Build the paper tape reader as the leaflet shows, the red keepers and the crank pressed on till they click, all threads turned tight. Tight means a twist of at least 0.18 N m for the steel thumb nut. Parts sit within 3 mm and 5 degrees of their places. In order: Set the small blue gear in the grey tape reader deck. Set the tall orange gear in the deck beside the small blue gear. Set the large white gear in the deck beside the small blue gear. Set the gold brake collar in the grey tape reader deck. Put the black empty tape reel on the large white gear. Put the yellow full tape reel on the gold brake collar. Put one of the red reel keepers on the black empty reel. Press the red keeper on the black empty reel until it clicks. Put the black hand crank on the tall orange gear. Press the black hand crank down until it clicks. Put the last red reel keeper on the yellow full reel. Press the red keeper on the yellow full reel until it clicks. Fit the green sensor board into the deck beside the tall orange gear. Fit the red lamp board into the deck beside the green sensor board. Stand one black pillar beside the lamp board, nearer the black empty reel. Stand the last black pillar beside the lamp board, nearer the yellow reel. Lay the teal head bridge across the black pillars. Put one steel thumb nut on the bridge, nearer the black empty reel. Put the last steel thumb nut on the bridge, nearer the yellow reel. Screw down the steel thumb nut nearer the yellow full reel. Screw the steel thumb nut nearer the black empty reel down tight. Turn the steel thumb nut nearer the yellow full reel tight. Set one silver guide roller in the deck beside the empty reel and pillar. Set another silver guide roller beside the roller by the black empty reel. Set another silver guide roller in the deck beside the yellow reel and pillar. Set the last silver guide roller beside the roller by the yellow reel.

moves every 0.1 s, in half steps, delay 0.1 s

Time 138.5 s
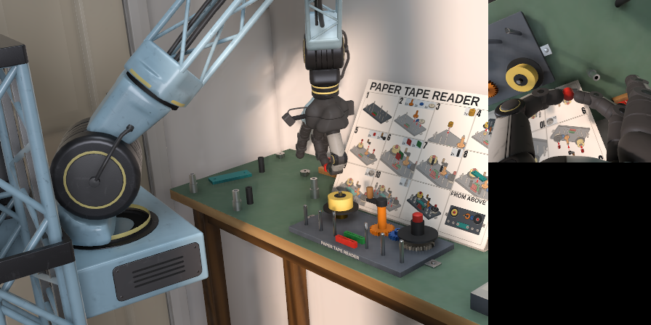C518 R539629615499599510475490596016t500478658i530606671m500517660r470605671e522490518

R512508408e490486436
R511514435
R507514463
R504508484
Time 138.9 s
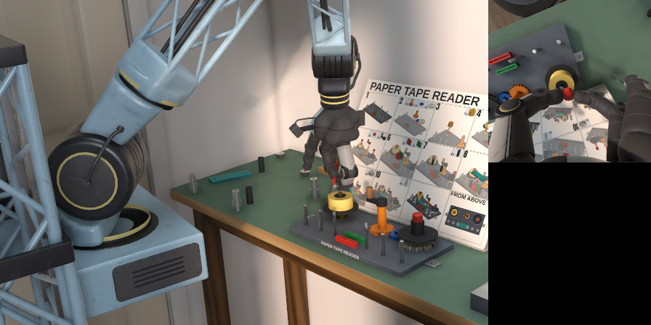C518 R542630596499599510475490596016t500478658i530606671m500517660r470605671e520486505

hold
hold
hold
R499504502502500501500
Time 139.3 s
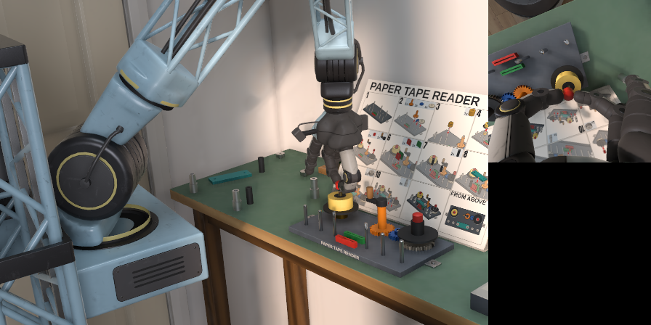C518 R542631594499600509475490596016t500478658i530606671m500517660r470605671e520486504

R501508504504500501500
R501510504
R500510502
R498512500
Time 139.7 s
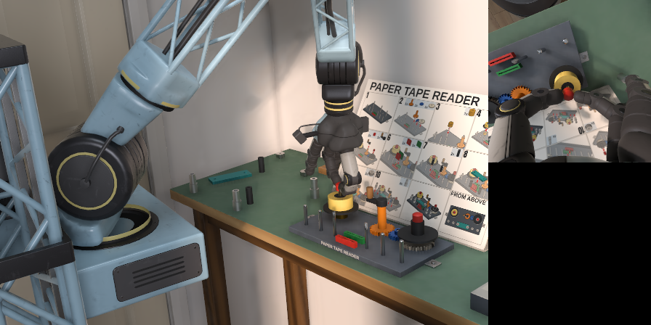C518 R542633594498599511475489596016t500478658i530606671m500517660r470605671e521487504

R500512498
R500510498
R500510500
hold
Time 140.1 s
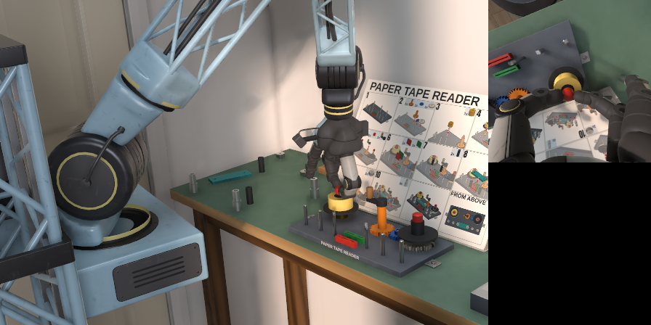C518 R542635594498599511475489596016t500478657i530606671m500517660r470605671e522488505

hold
hold
hold
Rt500501500m500498499
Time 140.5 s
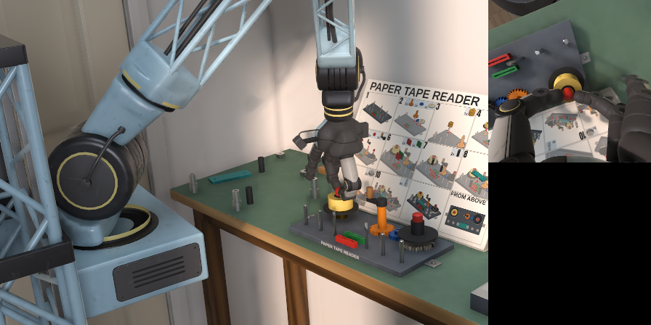C518 R542635594498599511475489596016t500478657i530606671m500517660r470605671e522488505

Rt500501500m500499500
Rt500499500m500501500
hold
Rt500498500m500501500
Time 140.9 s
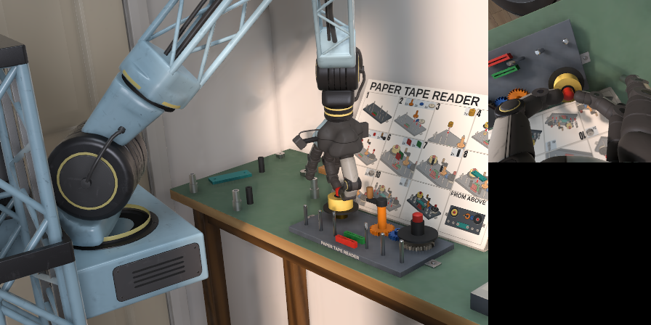C518 R542635594498599511475489596017t500477658i530606671m500518660r470605671e522488505

Rm500502500
Rt500494500i500501499m500506500r500501499
Rt500492501i500510493m500507500r500510494
Rt500495500i500514490r500515490
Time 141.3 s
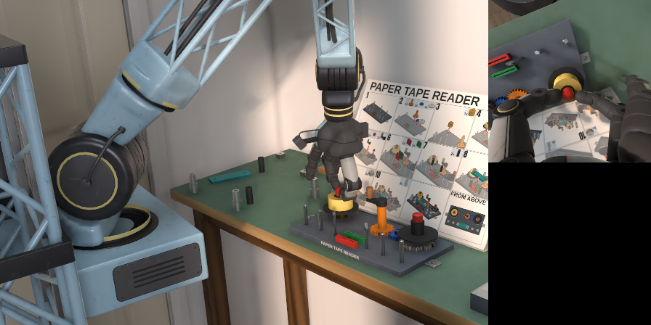C518 R542636595498599511475489596024t500474658i530606671m500521660r470606670e522488505

Rt500499500i500514489r500515490
Ri500510492r500510492
Ri500506495r500506495
R500496500498498500500i500504497
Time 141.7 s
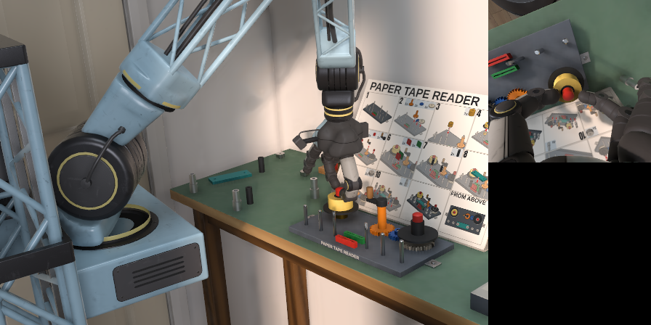C518 R542636595498599511475489596031t500471657i530621659m500525661r470622659e522488505

R500488500492494500500r500505496
R500482500487490497500t500501500i500501499r500504496
R500480502483488496500r500502498
R500486502484490496500
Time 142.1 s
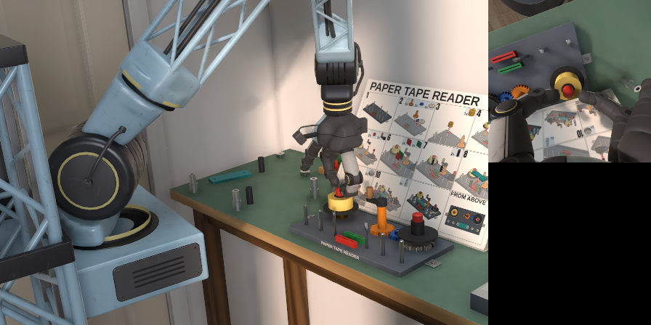C518 R542633594499600505470495595030t500472658i530624657m500525661r470624657e521488507

hold
R500498500
R500498498498500500500
Rt500503500m500496499
